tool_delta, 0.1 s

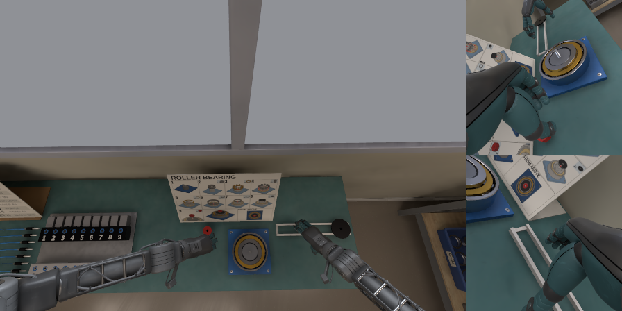R 300 943 -9, 1 100 0, -55 1 84, 96, tips 15 -15 122, 21 107 123, 4 109 124, -12 109 120. L -111 889 -40, 0 100 1, -95 0 -30, 30, tips 15 -24 124, 21 -70 126, 4 -69 125, -13 -70 122. Base. Head 0 69. Camera 1000, 0 93 36, 100 0 0

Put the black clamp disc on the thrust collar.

R432474510500500505500t500500500i500500501m500501500r500500500 L500500500500500500499t500500500i500500500m500500500r500500500 B500500500
